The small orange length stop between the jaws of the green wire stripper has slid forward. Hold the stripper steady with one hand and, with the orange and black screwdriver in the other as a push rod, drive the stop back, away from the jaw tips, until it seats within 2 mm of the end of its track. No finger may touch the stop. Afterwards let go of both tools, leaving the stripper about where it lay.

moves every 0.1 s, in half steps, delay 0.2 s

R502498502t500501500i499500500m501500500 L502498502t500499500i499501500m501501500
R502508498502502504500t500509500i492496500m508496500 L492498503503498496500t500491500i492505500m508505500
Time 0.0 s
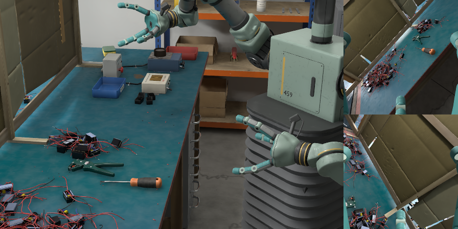C524 R462631708417507444444480580142t500418647i571541647m429541647e519583688 L549678593417507556556518581142t500582647i571459647m429459647e658710557

R501522492505504507500t500512500i490494500m510494500e497502504 L480496504511494489500t500488500i490506500m510506500
R498538484507506511500t500511500i491494500m509494500e489506509 L463496509518492482500t500489500i490505500m510505500
R497550478510508513500t500508499i491495499m509495499e481516508 L453498512525490475500t500492500i490505500m510505500
R497560474512508515500t500506500i491495500m509495500e468528502 L445498515529488470500t500494500i490505500m510505500
R495562472512508515500t500505500i491495500m509495500e462536501 L441498515530486470500t500495500i491506500m509506500
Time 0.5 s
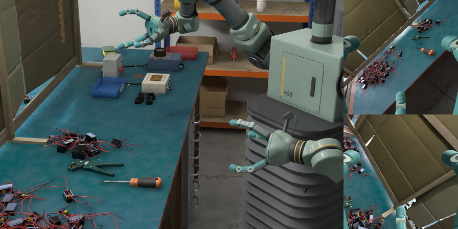C524 R461636706415505447447474581122t500431647i560534647m440534647e518583689 L544678594416510553554507584122t500569647i560465647m440465647e654710556

R491562473514508512500t500506500i490494500m510494500e459542495 L440498520530486470500t500495500i491506500m509506500
R487558473513506510500t500507500i490494500m510494500e460546487 L440500522530488470500t500493500i490506500m510506500
R487560473513506508500t500508500i490494500m510494500e463552476 L441500526530488470500t500492500i490506500m510506500
R489558473513506508500t500508500i490494500m510494500 L441502528530486470500t500491500i496502500m504502500
R488558471515506504500t500508500i490494500m510494500 L439502532529486472500t500492500i496502500m504502500
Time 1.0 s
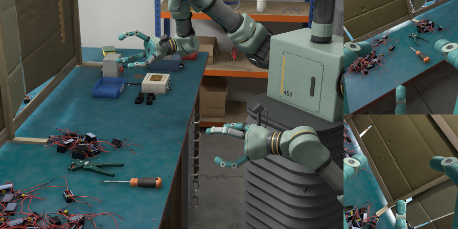C524 R458651699412501452456460581093t500441647i545526647m455526647e510590690 L530679598414519548543473586093t500559647i545474647m455474647e635711556

R486554471514506502500t500508500i490494500m510494500 L440502534529486472500t500492500
R482554470514504498500t500508500i489494500m511494500 L440504538531486472500t500501500i499501500m501501500
R478554472514502496500t500511500i489494500m511494500e494578408 L440504540531484472500t500494499i487508498m513507498
R474552473515500492500t500512500i489494500m511494500e503568413 L441504544531484472500t500496500i499501500m501501500
R470550473515500490500t500512500i489494500m511493500e510550432 L443506547529482472500t500495500
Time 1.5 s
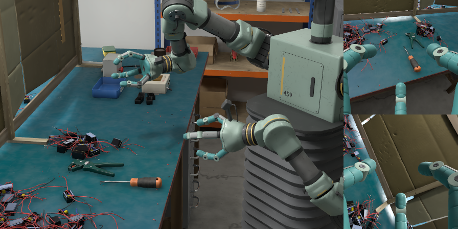C524 R454665692410504457460450577061t500454647i530517647m470517647e504604679 L515680606415528544523444580080t500550647i540477647m460477647e615711561

R469544476514498486500t500512500i490494500m510494500e512528454 L446506551529482474500
R469542478514496484500t500513500i495497500m505497500e511514472 L446508553527480474500
R467534480514496482500t500513500i496498500m504498500e511504478 L448508555527478474500
R467532480514494480500t500502500i497498499m503498499 L449508557527476474500e435474530
R467526482512494480500t500507496i488493494m512493494 L453506558525474477500e445432481
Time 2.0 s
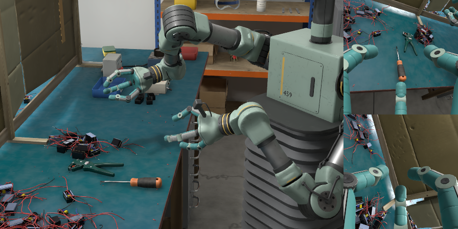C524 R446677686412519456453446570028t500474647i517510647m483510647e505615666 L501683617416537539497425566074t500545647i539478647m461478647e597711572

R470522484512494480500t500505500i500500499m500500499 L457506556524472479500e450384438
R472514487510494483500t500506499i495497498m505497498 L462506553524472481500e448346426
R474512489508492483500t500509497i491495495m509495495 L466508549522474481500e444324441
R475512491508492483500t500499501i503502502m497502502 L470510548522474481500e440314469
R475510491508492481500t500498502i507504503m493504503 L472508548522472481500e436314504
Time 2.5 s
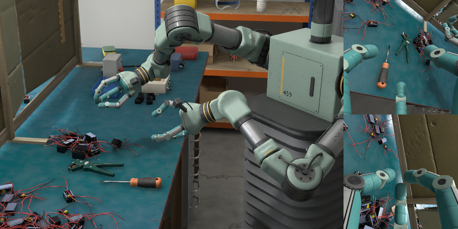C524 R438684682418534454443448563014t500482646i512507645m488507645e507614663 L490685630416545530473417548074t500545647i539478647m461478647e583692568

R475508491508492481500 L474510548522470483500e438342534
R475508491508490481500 L472510548522468483500e437390562
R475508491508490481500 L474510550520466483500e443442572
R477504491506492483500 L477506545518468486500e454476566
R483502494504494487500 L484504536515474490500e466494553
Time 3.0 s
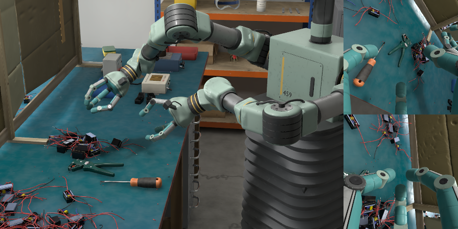C524 R431688680429551451430455555019t500482647i515509646m485508646e506613665 L482689642417553518450416522074t500545647i539478647m461478647e568653570

R492500497503496494500 L493500521
L499498508504494498500
hold
R504496498500500500500
hold
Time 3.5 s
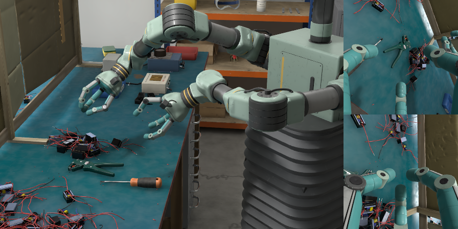C524 R428689679435557450424459551019t500482647i515509646m485509646e505613667 L478690648419558510443418507074t500545647i539478647m461478647e561650581

hold
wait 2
R506494501
R506492501 L506496499
R506492499 L506494499
hold
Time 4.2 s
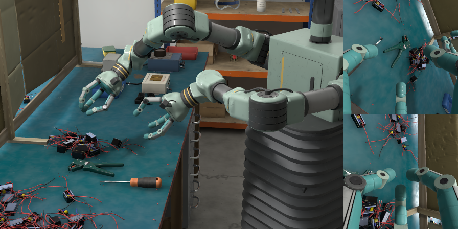C524 R428689679435557450424459551019t500482647i515509646m485509646e505613667 L478690648419558510443418507074t500545647i539478647m461478647e561650581

L504496500
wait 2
R504498501
R504504501e498512500 L504504500e500512500
R504516500e498524500 L504516500e500524500
R502532500e498540500 L502532500e500538500
R502544500e496552499 L502544500e500550500
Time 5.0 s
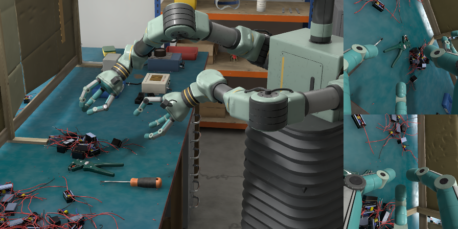C524 R428689679435557450424459551019t500482647i515509646m485509646e505613667 L479690648419558510443418507074t500545647i539478647m461478647e561650581

R502552500e494558499 L502552500e500556500
R504548500e496554499 L504550500e500554500
R504542500e498552498 L504544500e500550500
R504540500e500550498 L504542500e500548500
R504540500e500552498 L502542500e500550500
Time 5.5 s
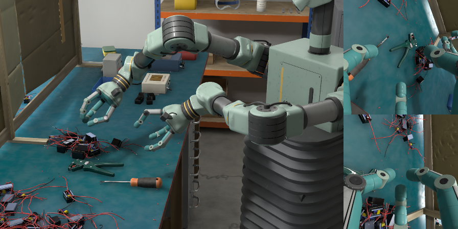C524 R428700678435557450424459551019t500482647i515509646m485509646e504623667 L479701648419558510443418507074t500545647i539478647m461478647e561660581

R502546500e498554498 L502546500e500554500
R502542500e498552498 L502542502e500550500
R502540500e498550498 L504540501e500548500
R504538500e500548498 L504538500e500546500
R504542500e498552498 L504544500e500550500
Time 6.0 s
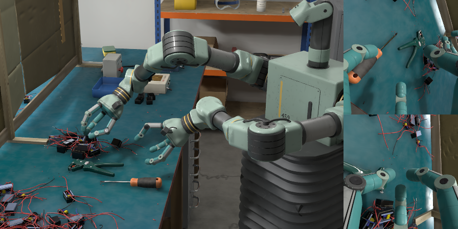C524 R428711678435557450424459551019t500482647i515509646m485509646e504635667 L479712648419558510443418507074t500545647i539478647m461478647e561672581

R504542500e498550500 L502542500e500548500
R502542500e498550500 L502542500e500548500
R502536502e500548500 L502536500e500546500
R502528502e502542500 L504528500e500538500
L504514500
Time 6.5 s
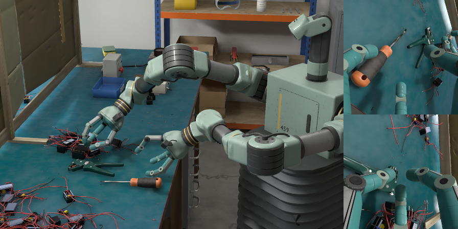C524 R428722678435557450424459551019t500482647i515509646m485509646e505645667 L479723648419558510443418507074t500545647i539478647m461478647e561682581

R504502500
hold
hold
R502500500
hold
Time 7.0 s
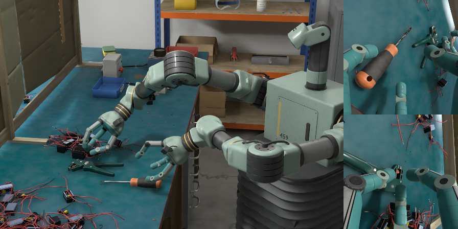C524 R428726679435557450424459551019t500482647i515509646m485509646e505650667 L479727648419558510443418507074t500545647i539478647m461478647e561686581

Lt500498500i498501500m502501500
L500502500t500495500i495502500m505502500
L498508498t500495500
L494512497500502502500t500495500i495503500m505503500
L494514497t500495500i495503500m505503500e500512500
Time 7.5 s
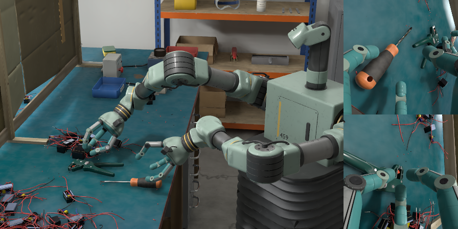C524 R428726679435557450424459551019t500482647i515509646m485509646e505650667 L479727648419558510443418507068t500542647i536479647m464479647e561687581

L496522497t500494500i495503500m505503500e498498502
L500528498t500494500i495503500m505503500e497482506
L502534500t500494500i495503500m505503500e494474513
L502532500t500494500i495503500m505503500e494462515
L502526500t500494500i495503500m505503500e492462519
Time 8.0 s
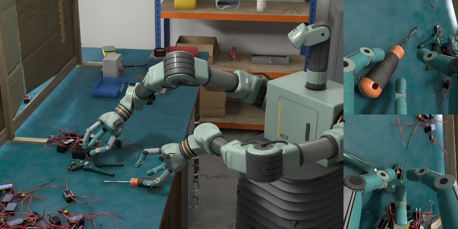C524 R428726679435557450424459551019t500482647i515509646m485509646e505650667 L477733647419557511444418508052t500533647i529483647m471483647e561687581

L502516500t500494500i495503500m505503500e492468519
L504512500t500494500i495503500m505503500e496478513
L504508500t500494500i495503500m505503500e496484513
L504506500t500494500i499500500m501500500e496486513
L502504500t500494499e497486510
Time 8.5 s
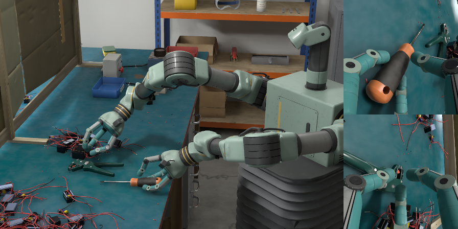C524 R428726679435557450424459551019t500482647i515509646m485509646e505650667 L477738647418557511444418508035t500524647i523487647m477488647e559679585

L502502500t500494500e497486510
Lt500495500e499490506
L504504500t500493497i489505496m512505496e497492508
Lt500483490i475513487m525513487e496490513
Lt500474483i465518476m535519476
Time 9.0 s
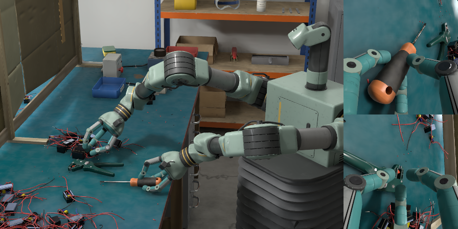C524 R428726679435557450424459551019t500482647i515509646m485509646e505650667 L477739647418557511444418508030t500518648i523488647m477488647e559674588

Lt500473483i466517476m534518476
L504502500
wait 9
L504498500
L504490500
L504478500
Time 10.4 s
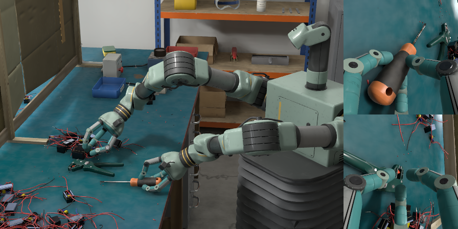C524 R428726679435557450424459551019t500482647i515509646m485509646e505650667 L477739647418556511444417508025t500516645i520490646m480490646e559672589

L504462501
L504450501
L504444500e508460503
L504456500
hold
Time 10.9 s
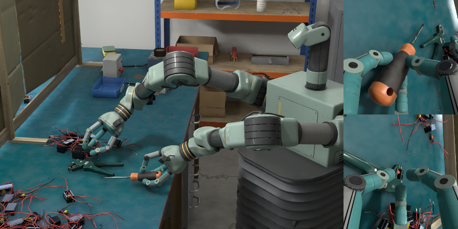C524 R428726679435557450424459551019t500482647i515509646m485509646e505650667 L477733648419557511443418508025t500516645i520490646m479490646e560668589

hold
L502496500
hold
L502496500
L499492494494506499500
L494486487487514496500
L487478477481524494500
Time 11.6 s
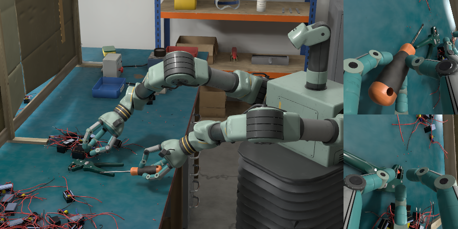C524 R428726679435557450424459551019t500482647i515509646m485509646e505650667 L477729648419557511443418508025t500516645i520490646m479490646e561663589

L483474474477530495500
L478474472475532495500
L478476472475534497500t500475485m535518476e509454521
L477478475476534499500e507464521
L475478475474534501500e501484512
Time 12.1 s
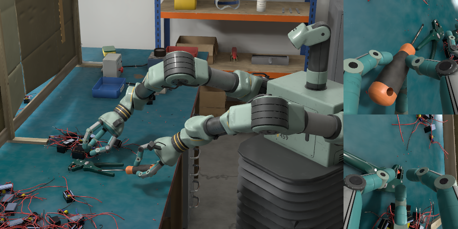C524 R428726678435557450424459551019t500482647i515509646m485509646e505650667 L473725642424563517444424534025t500516645i520490646m479490646e563656589

L473482477474534505500e498506500
L473484477475534507500e495520491
L473488479475534509500e494530485
L473486481475534511500
L474490483475534513500
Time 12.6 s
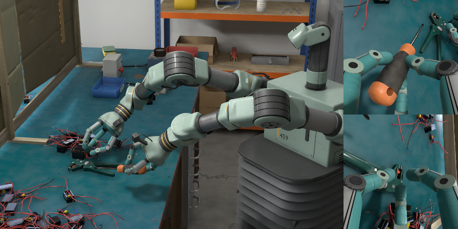C524 R428726679435557450424459551019t500482647i515509646m485509646e505650667 L466721637429566525460433562025t500516645i520490646m479490646e564652591

L472490485476532515500
L472494487476532517500
L472492489476532519500
L475494491476530519500
L475492493474530521500
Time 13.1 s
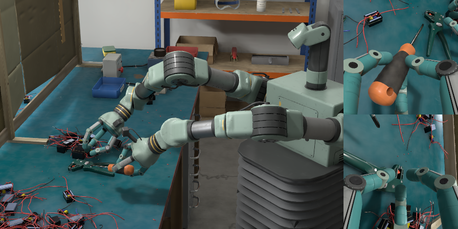C524 R428726679435557450424459551019t500482647i515509646m485509646e505650667 L458719634429563531486444582025t500516645i520490646m479490646e562661587

L475494495475528523500
L473494497475528523500
L476494499475526523500
L478494501475526525500
L478492503475526527500
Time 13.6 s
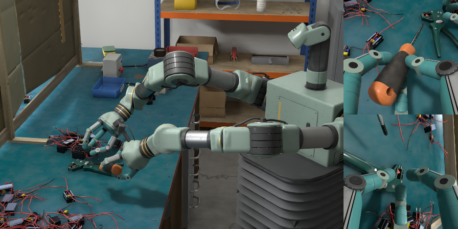C524 R428726679435557450424459551019t500482647i515509646m485509646e505650667 L451718632426557536515462591025t500516645i520490646m479490646e560672586

L480492504475524525500
L481492506473522526500
L483492508473522528500
L485492510473522528500
L485492510473520528500i467516478m535517475
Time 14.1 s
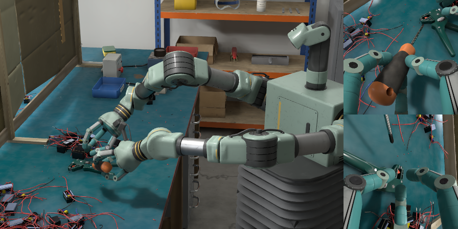C524 R428726679435557450424459551019t500482647i515509646m485509646e505650667 L445717633423550540539487591025t500516645i520490646m479490646e558680588

L487492512471518526500
L490492513471518526500
L492490517471518528500
L492490517471518528500
R502502500 L494492519469516526500
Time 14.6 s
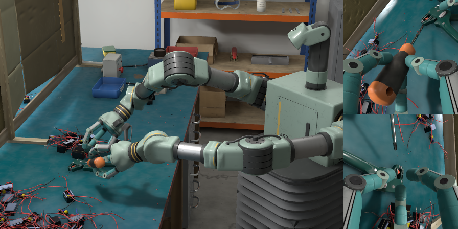C524 R428726679435557450424459551019t500482647i515509646m485509646e505650667 L441716636420542543553517583025t500516645i520490646m480490646e556687591

R498510498 L495492521469514526500
R496522499 L497492525469514526500
R494530499500502500500 L497492523467514524500
R496530500 L499492524467512524500
R498524500 L502492528467512522500
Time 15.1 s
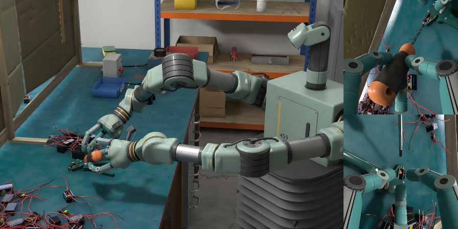C524 R427729678435557450424459551019t500482647i515509646m485509646e504652667 L438715641417535544556548568025t500516645i520490646m480490646e555690595

R502518500 L504492532467512522500
R502514500 L504492532465510523500
R504510500 L505494528470508518500
R504508500 L505494522477506513500
L506494513487504508500
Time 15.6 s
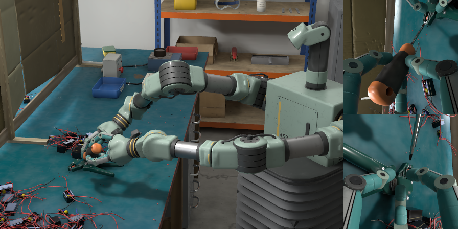C524 R426735678435557450425459552019t500482647i515509646m485509646e502657666 L437714648415532542550574545025t500516645i520490646m480490646e554689599

hold
R502504502t500498500
Rt500497501m498499501
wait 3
Rt500496502m497499501 L500502502504498498500
L497506504507498495500
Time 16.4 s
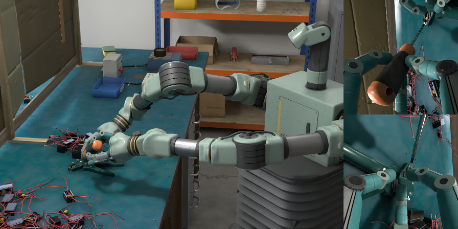C524 R426736678435557450425459552018t500483646i515509646m486509646e502658666 L437714650415531542548579538025t500516645i520490646m480490646e553688601

L493510509
Rm496500501 L493510509
Rt500496501 L495510511502500500500
L499510508
L503506508
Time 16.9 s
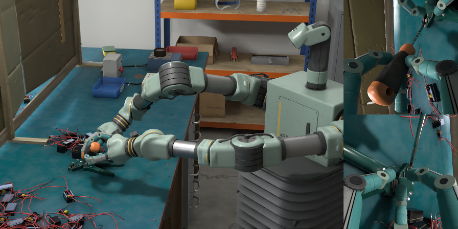C524 R426735678435557450425459552018t500483646i515509646m486509646e502658666 L435716651415532542549577541025t500516645i520490646m480490646e552692606

L507502509
Rt500496502m495500501 L509500509
Rt500495502 L511498509
L511496511
L513496510
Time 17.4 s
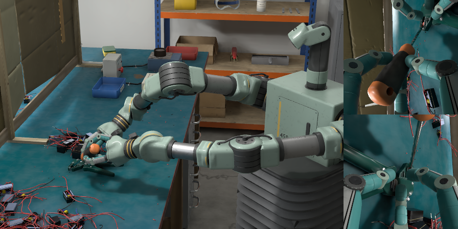C524 R426735678435557450425459552019t500483646i515509646m485509646e502658666 L434718653415532542549577541025t500516645i520490646m480490646e552694608

Rm495500502 L514496512
L514496512
L514496512i465515477
L514494512
Rm494500502 L516494512
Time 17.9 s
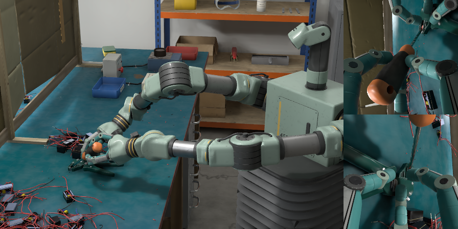C524 R426735678435557450425459552019t500483646i515509646m485509646e502658666 L435718655415532542549577541025t500516645i521491646m481489645e552692607

Rt500495502 L516494514i464514477m532518478
L514494514
Rm494501502 L514494512
L514496512
L513496510
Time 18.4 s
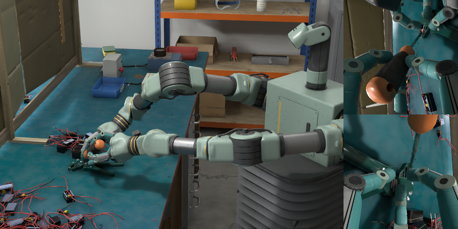C524 R426735678434557450425459552019t500482646i515509646m485509646e502658666 L436717658415532542549577541025t500516645i522491646m481489645e552689607

Rt500494502m493501502 L511496509i463513476
hold
hold
hold
L509498495
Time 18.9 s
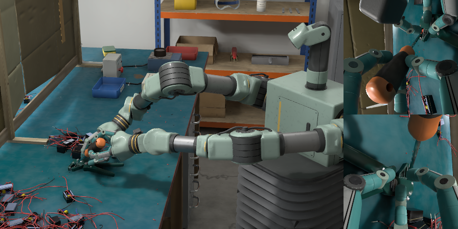C524 R426735678434557450425459552019t500482647i515509646m485509646e502658666 L437717660415532542549577541025t500516645i522491646m481489645e551688608

L508498487502500500500m531519479
L504498481
L502494482
L506490481
R504504501t500495502 L513482478502500500500
R504498501 L524476469510496497500m534517477e511468458
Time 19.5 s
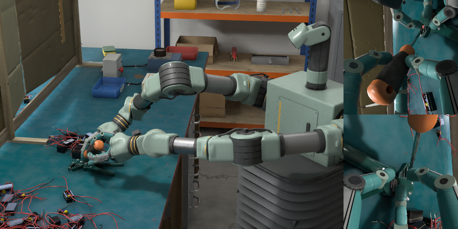C524 R426735678434557450425459552020t500482647i515509646m485509646e502658666 L436717657415532542549576542025t500516645i520489646m480491645e552689607

R506490501 L529476456519492492500i468517477m536515476e515474444
R511478507m493501502 L527484456529490486500e516492448
R516468514t500498501m495500502e504490501 L524494465534486484500e513514458
R523454523t500503499m500500501e508462515 L521498473536484481500t500476485i469519477m537514476
R532450530t500504498m505499498 L521502475536484481500
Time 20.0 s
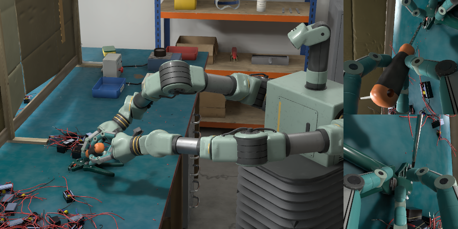C524 R427734679435557450425459552025t500478648i515509646m480510648e502657666 L439714649415532542551569551025t500515645i517487646m477492646e554685597

R537444536t500504498m506499498 L519502475536484479500
R539446537 L522504479536482479500
R537448540 L522506481536482479500i469519477m537513476
R537456538 L522506483536480479500
R532466530 L522508483533480478500
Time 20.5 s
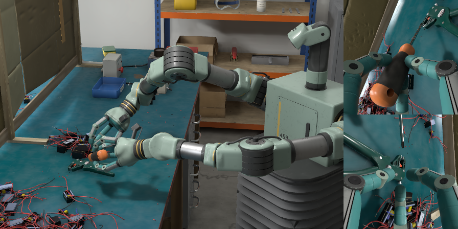C524 R434723686435557450425459552021t500481647i515509646m483509647e505646671 L442714642415534540552542575025t500515645i518488646m478491646e557688590

R525478521 L524506485533480478500
R514488512 L527506487533480478500
R507494505 L527506487534480480500
L527506491532478480500
L527508493531478478500
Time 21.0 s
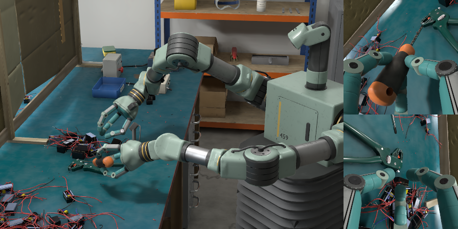C524 R440717692435557450425459552020t500482646i515509646m484509647e508638675 L447717638416540536543509590025t500515645i520489646m479489646e559691584

L528506497531478478500
L528504497531476478500
L530506496532476480500
L530506498532474480500
L532506502532474480500
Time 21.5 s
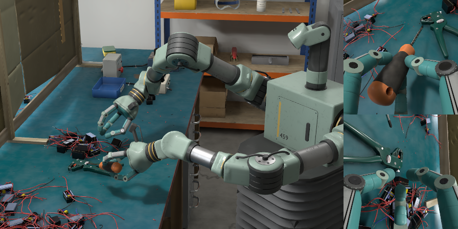C524 R440717692435557450425459552020t500482646i515509646m484509647e508638675 L452719636417546532524479595025t500515645i520490646m480489646e561694581

L531504504530474480500
L531506504530474482500
L531506506530472482500
L533506508530472482500
L532504510530472484500
